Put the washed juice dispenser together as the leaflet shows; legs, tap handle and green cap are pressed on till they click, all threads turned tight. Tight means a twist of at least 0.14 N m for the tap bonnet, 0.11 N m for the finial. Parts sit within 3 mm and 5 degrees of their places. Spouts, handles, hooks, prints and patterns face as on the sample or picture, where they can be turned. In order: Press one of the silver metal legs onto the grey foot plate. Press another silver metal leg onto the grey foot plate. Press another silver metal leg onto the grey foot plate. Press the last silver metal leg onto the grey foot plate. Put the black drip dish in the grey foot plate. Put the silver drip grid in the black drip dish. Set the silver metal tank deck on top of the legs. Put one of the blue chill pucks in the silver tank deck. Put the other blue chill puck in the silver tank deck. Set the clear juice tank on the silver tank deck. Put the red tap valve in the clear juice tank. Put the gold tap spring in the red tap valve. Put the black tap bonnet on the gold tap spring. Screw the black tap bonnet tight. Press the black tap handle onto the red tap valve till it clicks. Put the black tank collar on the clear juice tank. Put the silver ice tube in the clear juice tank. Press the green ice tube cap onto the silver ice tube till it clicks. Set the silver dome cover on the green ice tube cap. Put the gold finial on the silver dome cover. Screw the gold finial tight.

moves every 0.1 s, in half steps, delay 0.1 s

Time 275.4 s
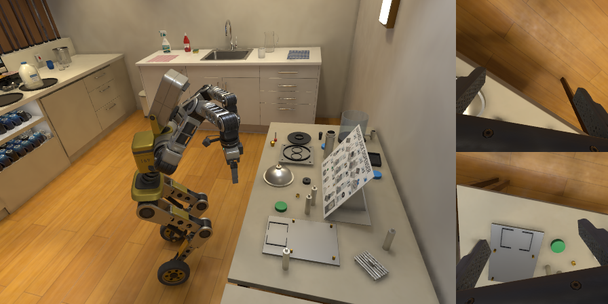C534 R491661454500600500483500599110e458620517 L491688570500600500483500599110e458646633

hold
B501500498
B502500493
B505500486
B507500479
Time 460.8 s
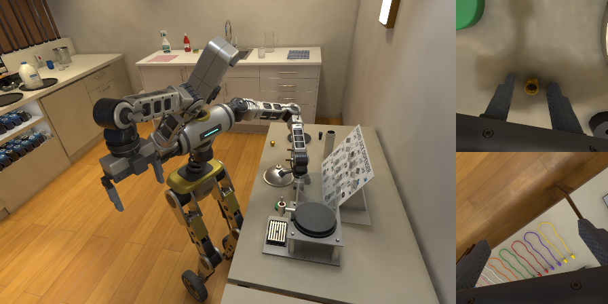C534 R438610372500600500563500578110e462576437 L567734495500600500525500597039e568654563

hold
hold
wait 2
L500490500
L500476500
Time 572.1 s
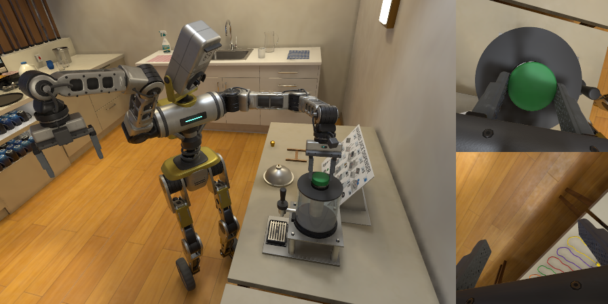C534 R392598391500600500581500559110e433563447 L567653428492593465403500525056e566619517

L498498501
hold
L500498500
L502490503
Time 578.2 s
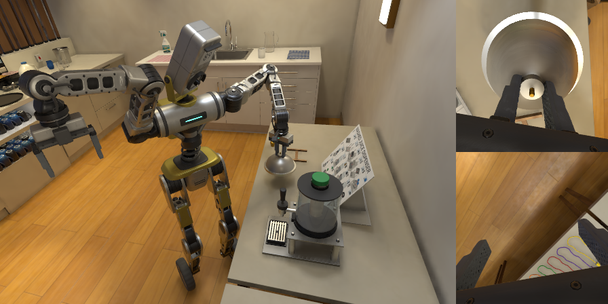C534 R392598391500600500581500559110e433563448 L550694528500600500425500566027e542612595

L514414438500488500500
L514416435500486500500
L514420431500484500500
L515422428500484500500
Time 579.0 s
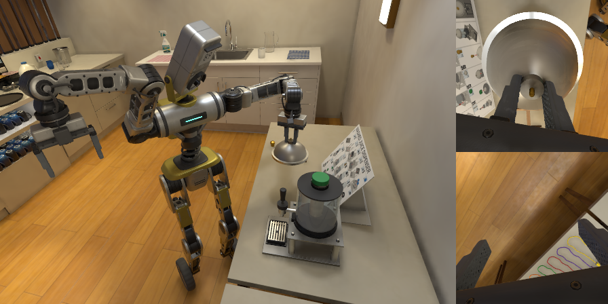C534 R392598391500600500581500559110e433563448 L556658499500600501412499548027e563620569

Re501500502 L515428421499476498500e527486402
L514430419500474500500e517472405
L512432420500474500500e508458409
L513434417499472498500e499450418
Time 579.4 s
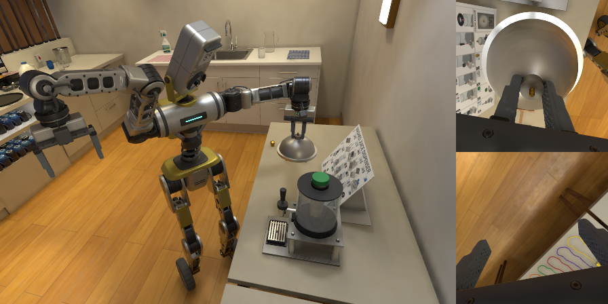C534 R392598391500600500581500559110e433563448 L559642482500600501405500530027e569617546

L514434416499472498500e490442419
L513438414499472498500e483442422
L512442413497472499500e474438420
L513444410498472501500e463434420
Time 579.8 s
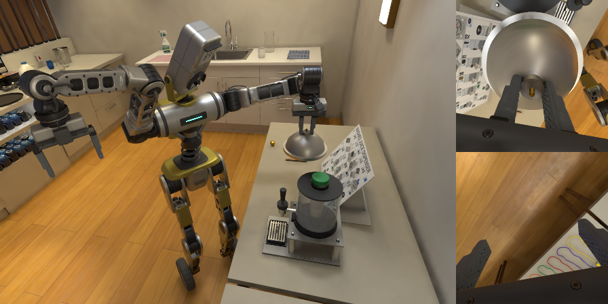C534 R392598391500600500581500559110e433563448 L562628463500600501400500509027e567604527

L514450407500472500500e450430418
L513462406499474498500e439436415
L514476407499478498500e430454412
L512504420499482498500e441484419
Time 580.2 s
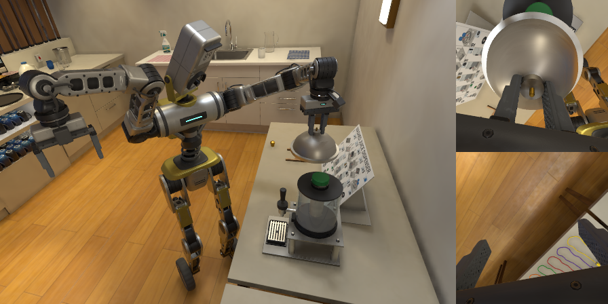C534 R392598391500600500581500559110e433563448 L565617443499600501401499488027e556590509

L510530435499484498500e459510436
L509550457499488498500
L505554478497492499500
L503542493498494501500
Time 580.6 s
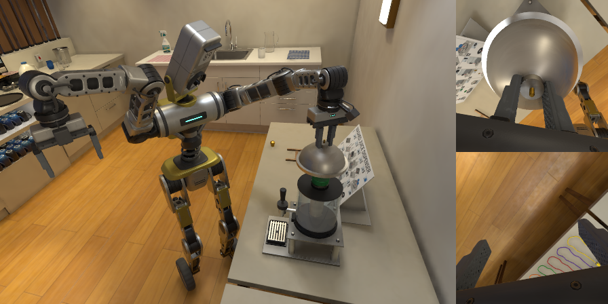C534 R392598391500600500581500559110e433563448 L567621429500600501403500476027e547590494

L500526500
hold
L500502500
hold
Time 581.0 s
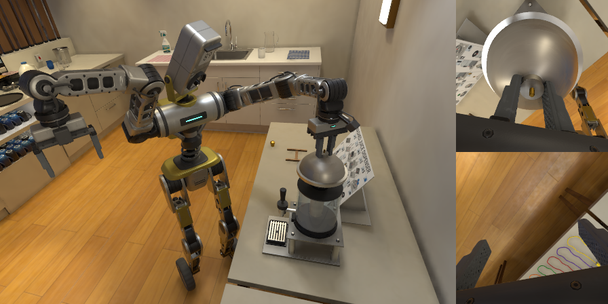C534 R392598391500600500581500559110e433563448 L567628428500600500404500473027e549593495

hold
L498506501502500499500
L498514501
L500526500
L503534501
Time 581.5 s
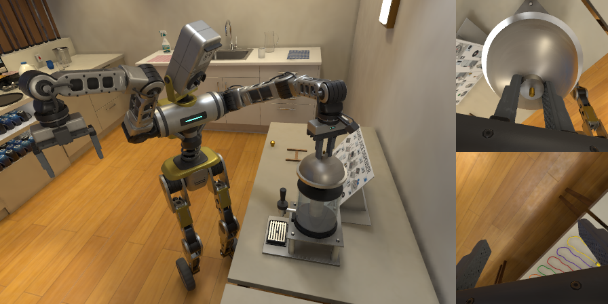C534 R392598391500600500581500559110e433563448 L567630428500600500404500473027e550593495

L501538502
L500536500
L500532500
L500526500
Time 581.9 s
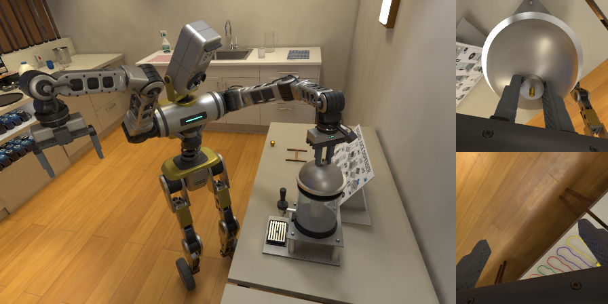C534 R392598391500600500581500559110e433563448 L567638428500600500404500473027e552597497

L498520501
L498518501
L500514500
L500508500
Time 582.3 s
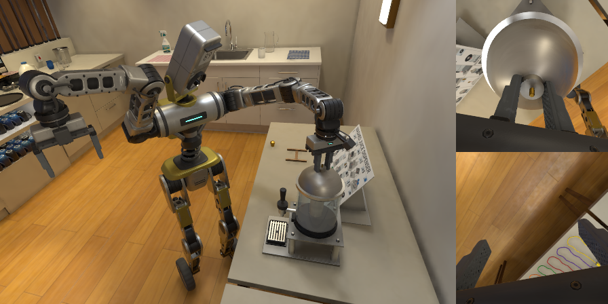C534 R392598391500600500581500559110e433563448 L567643428500600500404500473027e554599498

L501502502
hold
L500500500499500498500
hold
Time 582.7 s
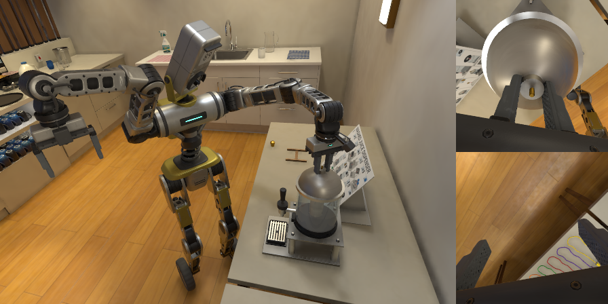C534 R392598391500600500581500559110e433563448 L567644428500600500404500473027e554599498

hold
L500502500500500500519
hold
hold
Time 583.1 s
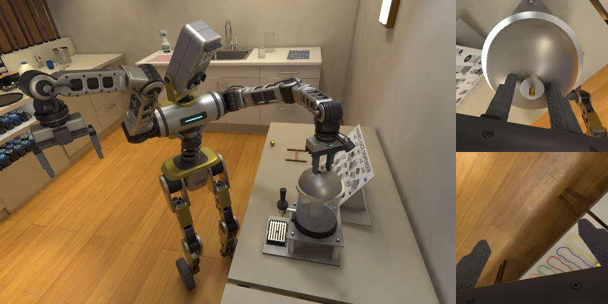C534 R392598391500600500581500559110e433563448 L567645428500600500404501473047e554599498

hold
L500498500
L500488500
L500476500
L500458500500498500500
